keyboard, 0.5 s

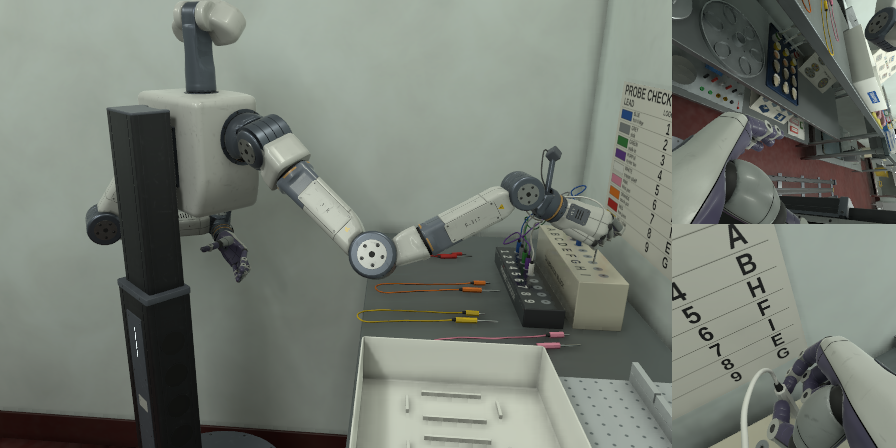R 562 395 1151, 58 60 55, 70 -1 -72, 2, tips 18 34 106, 19 57 107, 7 46 62, -11 43 55, -22 42 50. L -299 576 1449, -24 4 -97, -87 -46 20, 96, tips 15 12 123, 21 -106 124, 4 -106 125, -13 -107 122, -28 -104 102. Base. Camera 591, 0 31 95, 100 -1 0

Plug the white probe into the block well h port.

R> d13 f11 w15 i2 l5 x2 middle 0 0 1
